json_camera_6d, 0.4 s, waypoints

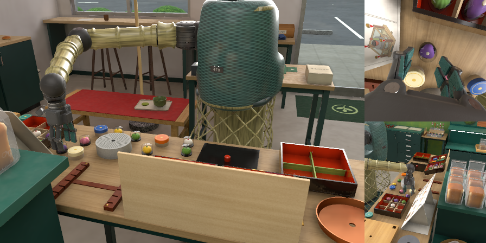R -456 80 1213, 1 90 43, 37 -40 84, 62. Base. Camera 1460, -1 -91 -42
{"arm": {"position": [-0.456, 0.080, 1.213], "rotation": [-0.930, -0.149, 0.336, 0.367, -0.402, 0.839], "gripper": 0.062}, "base": [0.000, 0.000, 0.000]}

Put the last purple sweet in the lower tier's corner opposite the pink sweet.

{"arm": {"position": [-0.456, 0.082, 1.214], "rotation": [-0.930, -0.145, 0.338, 0.367, -0.394, 0.843], "gripper": 0.039}, "base": [0.000, 0.000, -0.001]}
